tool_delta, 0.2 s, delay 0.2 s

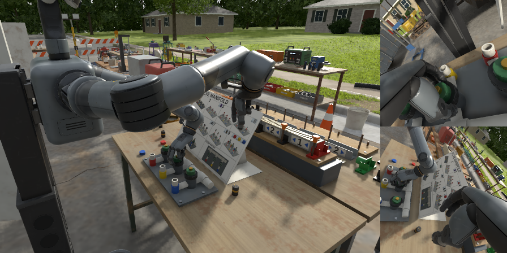R 164 296 741, 0 100 0, 1 0 100, 46, tips 17 16 124, 26 78 125, 6 78 125, -13 40 67. L -62 585 974, -1 100 0, 68 1 73, 50, tips 22 -15 123, 27 -82 124, 6 -82 125, -14 -43 56. Base. Camera 665, 0 39 92, 100 0 0

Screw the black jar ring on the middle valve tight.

R500504505500500503495t500503500i500497500m500497500r500500500 L501502500499500503485t496488498i500508500m500508499r500500500 B500500500
